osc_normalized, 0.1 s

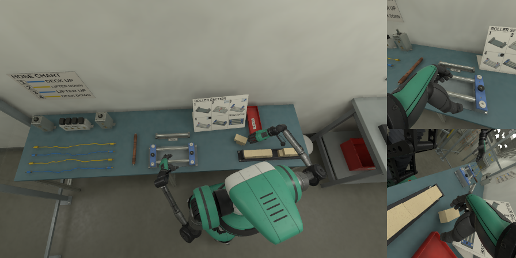R 370 -315 137, 21 4 -98, -8 100 3, 76, tips 15 1 125, 21 92 126, 4 92 126, -12 93 122, -27 91 109. L 352 307 191, 18 -58 -79, -95 -31 1, 76, tips 15 -1 125, 21 -92 126, 4 -93 125, -12 -93 122, -28 -94 107. Base. Camera -20 280 1511, 40 -11 -91, -26 -97 1

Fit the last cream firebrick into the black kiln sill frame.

[0.023, 0.014, 0.005, 0.008, -0.048, 0.110, -0.57, 0.000, 0.000, 0.000, 0.000, 0.000, 0.000, 0.000, 0.000, 0.000, 0.000, 0.000, 0.000, 0.000, 0.000, 0.000, 0.000, 0.000, 0.000, 0.000, 0.000, 0.000, -0.59, 0.000, 0.000, 0.000, 0.000, 0.000, 0.000, 0.000, 0.000, 0.000, 0.000, 0.000, 0.000, 0.000, 0.000, 0.000, 0.000, 0.000, 0.000]
